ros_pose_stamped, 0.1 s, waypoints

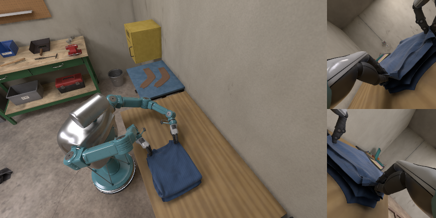R 490 -32 874, 44 -36 -82, 63 -52 57, 0, tips 15 37 125, 22 49 125, 4 49 125. L 656 99 873, 25 -52 -82, -34 74 -57, 0, tips 15 -38 125, 22 -49 125, 5 -48 125. Base. Camera 704 -497 1924, -15 65 -75, 98 20 -2
right_pose: {position: {x: 0.4901, y: -0.0316, z: 0.8743}, orientation: {x: 0.863, y: 0.406, z: 0.128, w: 0.271}}
right_gripper: {position: 0.0000}
right_thumb: {thumb_x: 0.0154, thumb_y: 0.0366, thumb_z: 0.1251}
right_index: {index_x: 0.0219, index_y: 0.0486, index_z: 0.1251}
right_middle: {middle_x: 0.0041, middle_y: 0.0486, middle_z: 0.1249}
left_pose: {position: {x: 0.6556, y: 0.0995, z: 0.8729}, orientation: {x: -0.206, y: 0.931, z: -0.293, w: 0.069}}
left_gripper: {position: 0.0000}
left_thumb: {thumb_x: 0.0150, thumb_y: -0.0381, thumb_z: 0.1251}
left_index: {index_x: 0.0219, index_y: -0.0486, index_z: 0.1251}
left_middle: {middle_x: 0.0055, middle_y: -0.0485, middle_z: 0.1249}
base: {forward: 0.0000, left: 0.0000, turn_left: 0.000}

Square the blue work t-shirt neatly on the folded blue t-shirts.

right_pose: {position: {x: 0.4892, y: -0.0300, z: 0.8728}, orientation: {x: 0.864, y: 0.406, z: 0.127, w: 0.269}}
right_thumb: {thumb_x: 0.0208, thumb_y: 0.0785, thumb_z: 0.1023}
right_index: {index_x: 0.0169, index_y: 0.0219, index_z: 0.1098}
right_middle: {middle_x: 0.0057, middle_y: 0.0369, middle_z: 0.1178}
left_pose: {position: {x: 0.6552, y: 0.0998, z: 0.8730}, orientation: {x: -0.206, y: 0.932, z: -0.291, w: 0.067}}
left_thumb: {thumb_x: 0.0209, thumb_y: -0.0793, thumb_z: 0.1024}
left_index: {index_x: 0.0169, index_y: -0.0212, index_z: 0.1093}
left_middle: {middle_x: 0.0048, middle_y: -0.0364, middle_z: 0.1175}
base: {forward: 0.0003, left: -0.0005, turn_left: 0.000}
